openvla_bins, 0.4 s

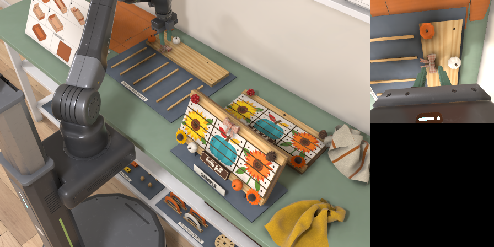R -86 -368 1925, 3 69 73, 72 -52 46, 30. Base. Camera 1229, -2 -68 -73

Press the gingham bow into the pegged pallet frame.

128 132 134 128 128 128 69 128 128 128
